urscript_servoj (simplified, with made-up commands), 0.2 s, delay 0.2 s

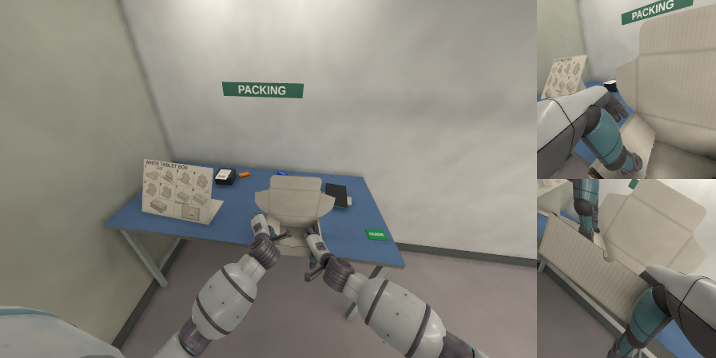R joints 43 37 -69 102 -8 -40 64, 656 -16 791, 36 16 -92, 84 36 40, 119, tips 21 -14 151, 30 126 155, 6 131 155. L joints 13 15 -22 114 -32 -69 88, 657 182 881, 57 -13 -81, -58 -76 -29, 84, tips 23 -5 153, 30 -109 155, 6 -110 154. Torso joints 554. Base. Head 17 36. Camera 129 25 1551, 78 23 -58, 29 -96 0
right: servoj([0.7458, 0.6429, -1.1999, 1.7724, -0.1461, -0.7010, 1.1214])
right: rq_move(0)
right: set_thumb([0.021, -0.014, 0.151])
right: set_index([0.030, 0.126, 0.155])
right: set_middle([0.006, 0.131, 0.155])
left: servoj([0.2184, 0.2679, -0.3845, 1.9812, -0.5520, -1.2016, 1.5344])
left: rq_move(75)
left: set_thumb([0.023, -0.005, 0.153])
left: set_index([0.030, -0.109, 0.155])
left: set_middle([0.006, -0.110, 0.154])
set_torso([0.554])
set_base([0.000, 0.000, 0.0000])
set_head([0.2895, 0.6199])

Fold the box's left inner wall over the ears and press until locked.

right: servoj([0.7765, 0.6370, -1.2288, 1.7513, -0.0737, -0.7196, 1.0910])
right: rq_move(27)
right: set_index([0.031, 0.113, 0.158])
right: set_middle([0.005, 0.122, 0.156])
left: servoj([0.2486, 0.2346, -0.4073, 1.9398, -0.6483, -1.2755, 1.5093])
left: rq_move(81)
left: set_thumb([0.018, -0.008, 0.153])
left: set_index([0.029, -0.109, 0.155])
set_torso([0.553])
set_base([0.000, 0.000, -0.0001])
